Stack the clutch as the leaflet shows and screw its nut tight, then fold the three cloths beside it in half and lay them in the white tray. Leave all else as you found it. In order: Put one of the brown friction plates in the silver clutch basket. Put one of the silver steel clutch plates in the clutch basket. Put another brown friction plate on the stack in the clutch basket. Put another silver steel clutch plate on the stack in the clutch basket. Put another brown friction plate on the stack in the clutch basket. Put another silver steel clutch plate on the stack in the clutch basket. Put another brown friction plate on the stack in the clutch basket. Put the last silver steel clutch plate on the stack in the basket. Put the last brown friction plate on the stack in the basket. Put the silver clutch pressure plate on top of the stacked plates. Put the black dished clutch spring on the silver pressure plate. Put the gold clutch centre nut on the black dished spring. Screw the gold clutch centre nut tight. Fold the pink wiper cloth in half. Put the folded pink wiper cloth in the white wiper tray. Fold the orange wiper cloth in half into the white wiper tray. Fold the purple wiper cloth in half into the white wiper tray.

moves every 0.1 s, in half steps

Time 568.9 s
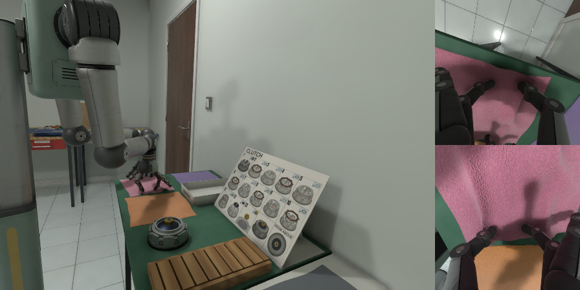C511 R417612504501600501589499546044t500471645i523602630m500533647r477602629e415546414 L401612549499600499574502568039t500527644i523400632m500470646r477397629e343548487

R492508490 L508502504t500515502m500496502
Rt500490501m500499500 Lt500516502
Rm500498500 L504504502
Rt500490501 Lt500516502
Rt500490501m500498500
Rm500498500 Lt500516502
Rm500497500 Lt500517502
hold
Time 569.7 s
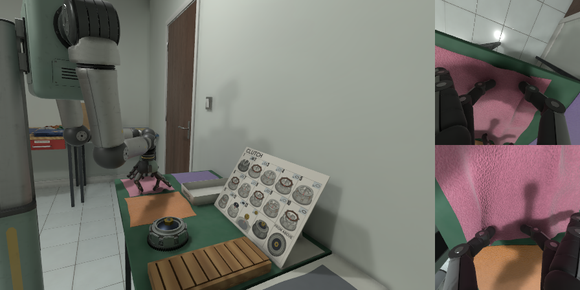C511 R417612504501600501589499546044t500469645i523602630m500530647r477602629e415546414 L401612550499600499574502568040t500529645i523400632m500472647r477397629e343548488

R494502494 L502500500
R494496494 L502494500t500517501
R498488494m500499500 L502486500
R500480496t500497501m500501500 L500478500t500508500m500499500
R500478496t500505500 L500476498t500497500m500503499
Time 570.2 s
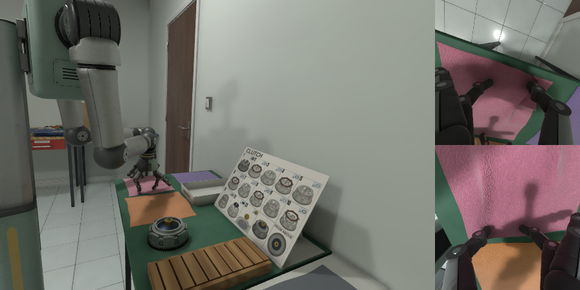C511 R416609504500600500589500546049t500462646i523602630m500528647r477602629e415547413 L402610550499600499574501568060t500544646i523400632m500467648r477397629e345548487

R498478498t500507499 L500478496t500489499m500504498
R498484498t500507499 L500484498t500487499
R500494498
L500498498t500494499m500501500
hold
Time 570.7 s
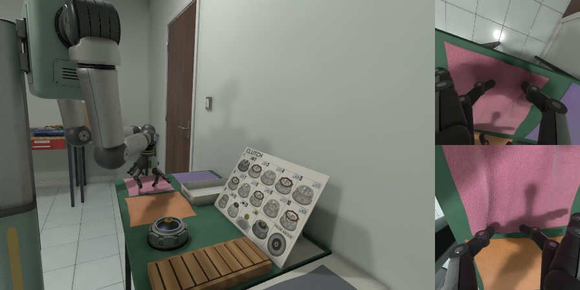C511 R416606504501600500589500546043t500468645i523602630m500529647r477602629e415546413 L402607550499600499574501568043t500532645i523400632m500471646r477397629e346548485

Rt500501500 Lt500498500
hold
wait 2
R506498502 L494500494
R512500505 L488500493
R516502507 L483502489
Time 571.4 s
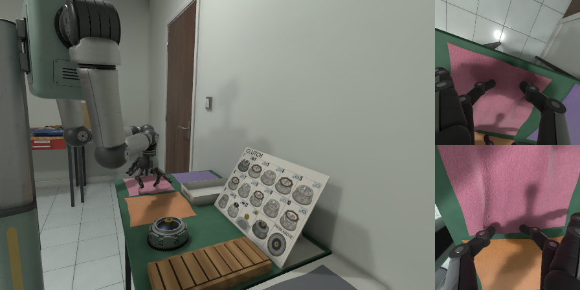C511 R418607505501600500589500546042t500469645i523602630m500529647r477602629e416546414 L400607549499600499574501568042t500531645i523400632m500471646r477397629e346548484

R516506507 L481504487502500500500
R512512505 L485512489
R506516502502500500500 L492518494
R504516498 L496516498
R502512498 L498510498
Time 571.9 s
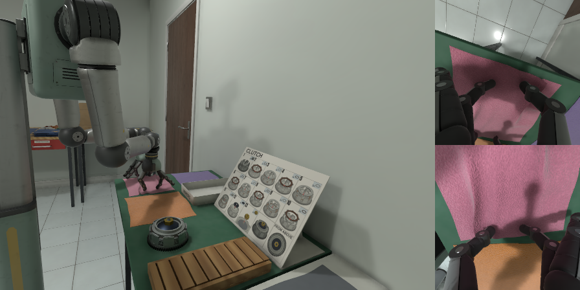C511 R420610506500600501589499546042t500469645i523602630m500529647r477602629e416546416 L397611548499600500574501568042t500531645i523400632m500471646r477397629e341548483

L500504498
hold
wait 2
R500500498 L500500498
R500504498 L500502498
R500506498 L500504498
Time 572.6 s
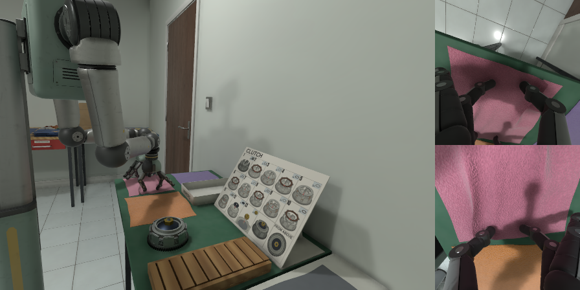C511 R420611506500600501589499546042t500469645i523602630m500529647r477602629e416546416 L397612548499600500574501568042t500531645i523400632m500471646r477397629e341548484

R500504498 L500504496
R500506498 L500504496
L500506496
hold
Rt500501500
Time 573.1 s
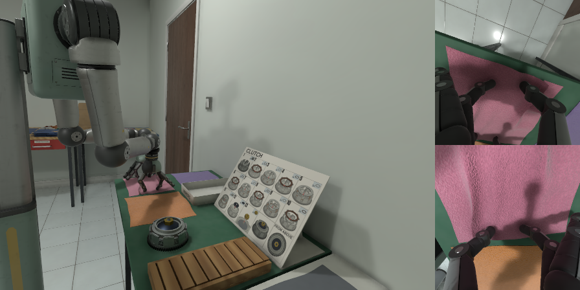C511 R420612506500600501589500546042t500469645i523602630m500529646r477602629e415546416 L397612548499600500574500568042t500531645i523400632m500471646r477397629e340548485

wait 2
Rt500504500m500497500 Lt500497500i500497497m500503500
R498504498t500505500m500495500 Lt500495500m500504500
hold
Rt500505500m500495500 L500504496t500495500
Rt500501500m500495500 L498504496t500500499m500505500
Rm500495500 Lm500505500
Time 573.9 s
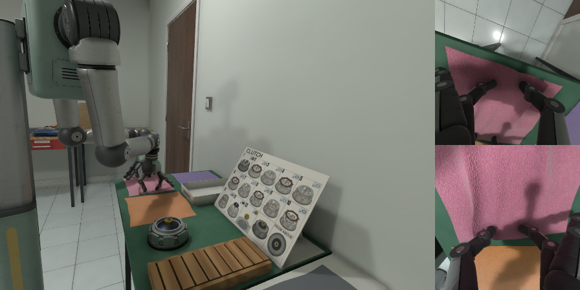C511 R420612506500600500589500547039t500470645i523602630m500526647r477602629e415546416 L398612548499600500574500568039t500530645i523401632m500474646r477397629e340548485

Rm500494500 Lm500505500
Rt500501500 Lm500505500
Rm500498499 L500504498t500501500
Rt500505499i500499501m500493498r500499500 Lm500505500
Rt500509498i500496503m500488496r500496503 Lt500498500i500497497m500504499r500501501
Rt500509498i500494505m500488497r500494505 Lt500494499i500499499m500509497r500503503
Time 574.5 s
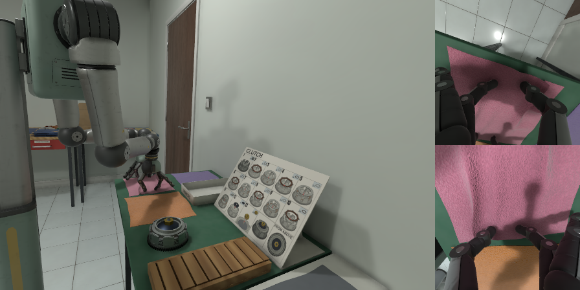C511 R420612506500600501589500547031t500471645i523601630m500520645r477601631e415546416 L397612547499600500574501568038t500531644i523401632m500475647r477397629e340548485

R502504498t500509498i500494505r500494505 Lt500492499i500503502m500512497r500507506
Rt500509498i500494505m500495499r500494505 Li500505504r500508506
R500498498500500500500t500498501i500505495m500504503r500505496 L500498498t500492499i500505504m500507499r500507506
Rm500502503r500507494 Lt500492499i500503502m500505499r500506505
Ri500507494m500501502 Lt500493499i500502502m500504499r500507504
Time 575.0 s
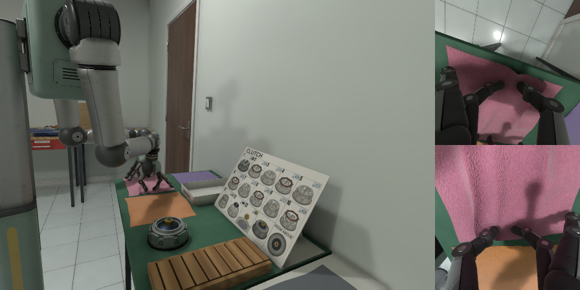C511 R420612506500600500589500547023t500474644i523599632m500515646r477600631e415546416 L398612548499600500574501568018t500524644i523409638m500488644r477406636e340548485

Rm500497501 Lt500494499i500502501m500504499
Rm500496500 Lt500495499i500502501m500504499r500503502
Rm500496500 Lt500495500
Rm500495500 Lt500502502i500485488m500494504r500483487
R500500498m500495500 Lt500500502m500496504
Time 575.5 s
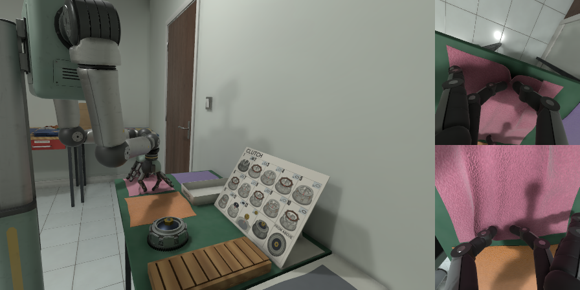C511 R420612506500600500589500547021t500472645i523603629m500511646r477600632e415546416 L398612548499600500574501568009t500518643i523414642m500492643r477412641e340548485

Rm500495500 Lt500499502m500498504
Rm500494500 Lt500497501m500502501
Rm500494500 Lt500496500m500505500
Rm500493499 Lt500495500m500506500
Rt500504499m500494497 Lt500495500m500505500
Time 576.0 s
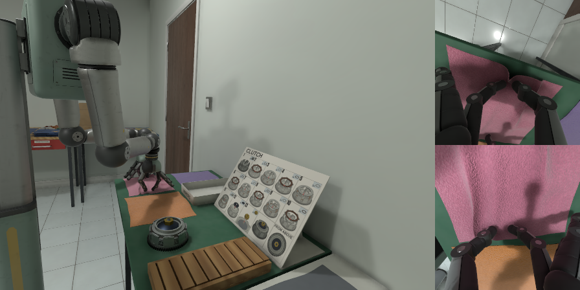C511 R420611506500600501589500546018t500472645i523603629m500507648r477600632e415546416 L398612548499600500574501568007t500516645i523402633m500491647r477400632e340548485

R498504496t500507498i500496503m500490495r500501499 L498502496t500495500m500505500
R498504496t500510498i500494505m500488494r500497503 L498504496t500494500m500506500
R498502498i500494505r500494505 Lt500499499m500507499
R500502500i500494505r500493505 Lt500496499m500505498
R502504500t500505499i500494505m500497499r500494505 Lt500493497i500497497m500510495r500499499
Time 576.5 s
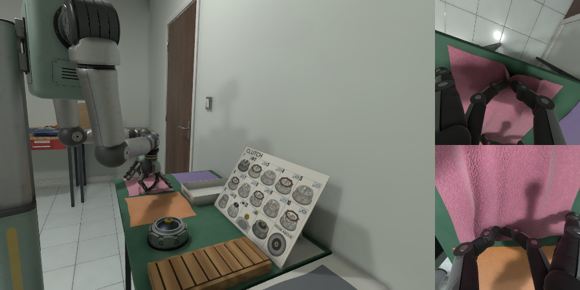C511 R419612506500600500588500547000t500479644i523596634m500495642r477594636e415546416 L397612548499600500574501568002t500514645i523402633m500495648r477400631e340548485

R502506500i500493505r500495503 Lt500490496i500501501m500514493r500503502
Ri500493504r500495503 Li500504503r500506505
Rt500505499i500494504m500498499r500495503 Li500505504m500509496r500507505
Ri500493504r500494503 Li500505504r500505504
Ri500493504r500494503 Li500506504
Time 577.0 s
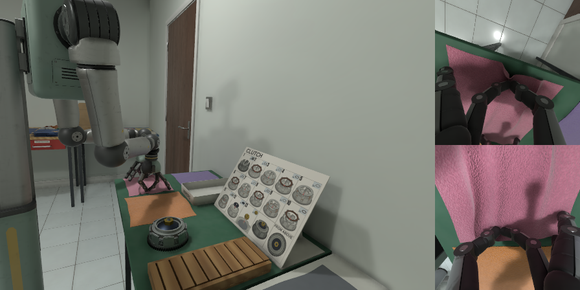C511 R419612506499600500588501547000t500479644i523587641m500494642r477586641e415546416 L398612548499600500574500568000t500512644i523407637m500499645r477408638e340548485

Ri500495503 Li500504503r500505503
R502500500i500496502r500495502 L498496498r500503502
R502494500i500497501r500495502 L498490498i500503502
R502488500i500498501m500497499 L500486498i500501500r500503502
R500484498t500504499i500498501 L500484498r500502501
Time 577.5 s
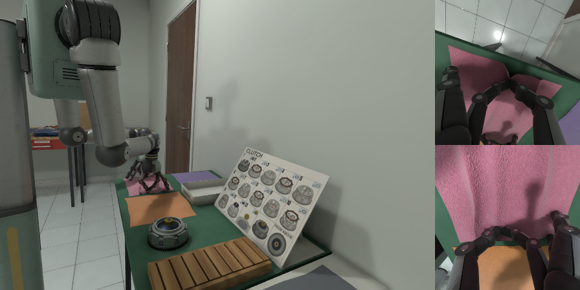C511 R420611506500600500589500547000t500481644i523580644m500495642r477579644e415546416 L398611548499600500574501568000t500512644i523413641m500499646r477412641e341548484

R500484496i500497501 L500482498i500501500
R500486496t500504499i500498500 L500484498i500504502
R500490498i500499500m500496498 L500490498i500506503r500502501
Rt500498501i500519489m500506504r500518489 Li500506503r500503501
Rt500502501i500525484m500505504r500524484 Li500505502m500509495
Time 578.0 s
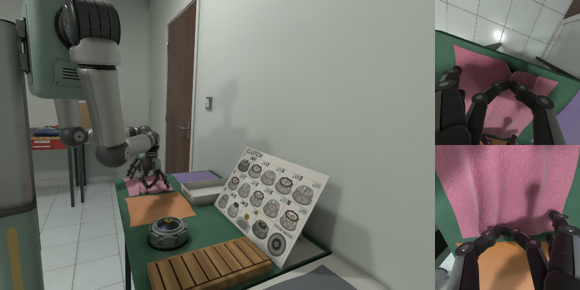C511 R420608506500600500589500547000t500481644i523581644m500496643r477581643e415546416 L398608548499600500574501568000t500512644i523417643m500499646r477415642e343548482

Li500505502r500503501
Rt500506501m500504502r500509494 Lr500504502
Rt500503500m500514500r500503498 Lt500497498i500499500m500503497r500501500
R500498498t500498500m500517500r500502499 Lt500510501i500489494m500487501r500490495
Rt500493500m500518500 L498498496t500523501i500482489m500471502r500483490
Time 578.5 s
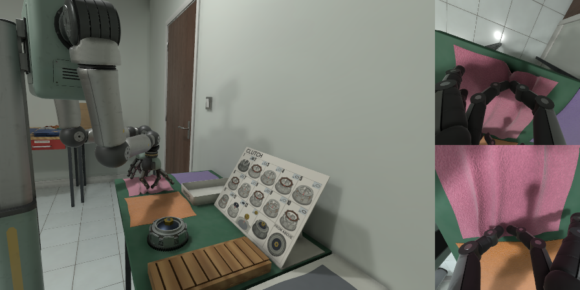C511 R420608506500600500589500547007t500484645i523602629m500509646r477601630e415546416 L398608548499600500574501568000t500512644i523419643m500496645r477417643e343548482

Rt500490500m500516500 Li500485491m500467502r500484489
Rt500488500m500514500 L500498498t500520500i500487491
Rt500488500m500513500 Li500491493m500487499
Rt500487500m500513500 L500498498i500494495r500496496
Rt500487500m500512500 Lt500502500m500499500r500495496
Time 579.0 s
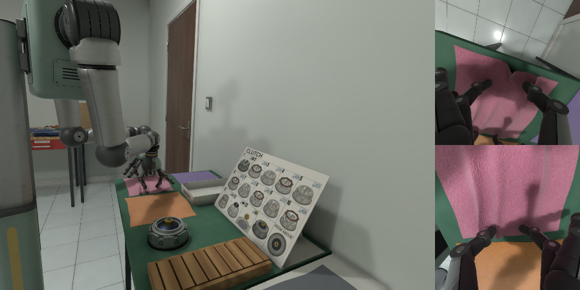C511 R420608506500600500589500547043t500469645i523602629m500530647r477603629e415546416 L397608548499600500574501568054t500537645i523399631m500464647r477405636e343548482

Rm500509500
Li500499499
Lr500496497
Lr500496496
hold
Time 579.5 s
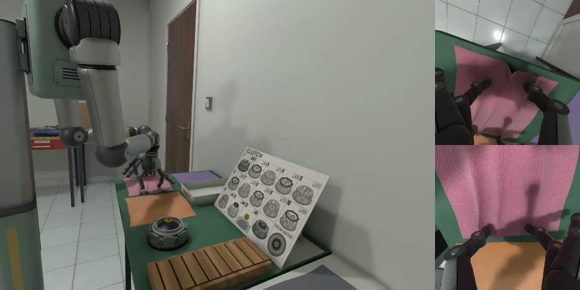C511 R420608506500600500589500547060t500460645i523602629m500538647r477603629e415546416 L397608548499600500574501568055t500537645i523398629m500464647r477400631e343548482

R500498498 L498498496
R502496498
L498496496
L498496496
R500498498 L498498496
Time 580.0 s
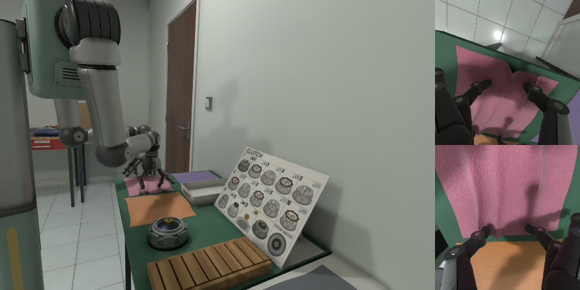C511 R420608506500600500589500547061t500460645i523602629m500538647r477603629e415546416 L397608547499600500574501568055t500537645i523398629m500464647r477398629e343548481

R500496500 L498498496
R502496500 L498498496
L498498496
R500498498 L498498494
R500496498
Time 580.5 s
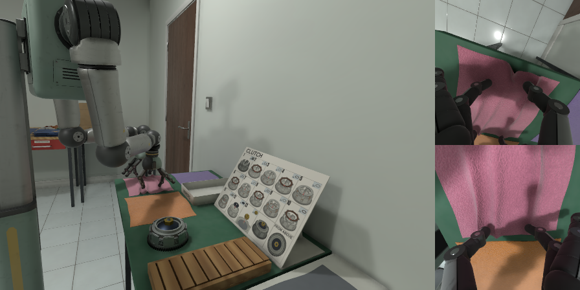C511 R420608507500600500589500547061t500460645i523602629m500538647r477603629e416546416 L397608547499600500574501568055t500537645i523398629m500464647r477398629e343548481

L498496496
hold
R502498498 L498496496
R502496500
L498498496
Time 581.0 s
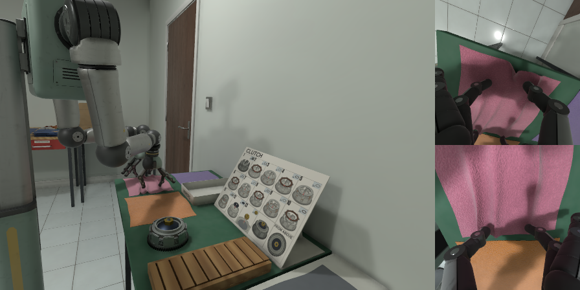C511 R421607507500600500589500546061t500460645i523602629m500538647r477603629e416546416 L396607546499600500574501568055t500537645i523398629m500464647r477398629e343548480

hold
R500498498
hold
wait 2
R500504498500500498500 L500502496
R500508496 L500506496500500498500
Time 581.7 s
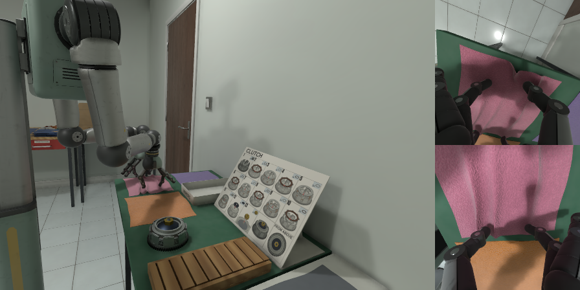C511 R421608507501600500589499547061t500460645i523602629m500538647r477603629e416546417 L396608546499600500574501568055t500537645i523397629m500464647r477398629e342548480

R500510496 L498508498
R498512496 L498510498
R498512498 L500510498
R500510498 L500508498
L500504498
